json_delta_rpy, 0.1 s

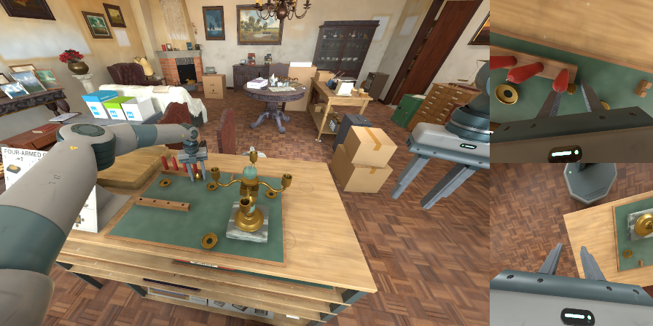R 417 -377 1148, 0 0 -100, 49 87 0, 46. L 767 273 868, 0 0 -100, 27 -96 0, 48. Base. Camera 143 3 1444, 80 3 -60, 4 -100 0

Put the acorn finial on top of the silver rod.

{"left": {"position": {"x": -0.9, "y": -0.9, "z": -0.6}, "rotation": {"roll": 0.0, "pitch": 0.1, "yaw": 0.0}, "grip": 0.06}}
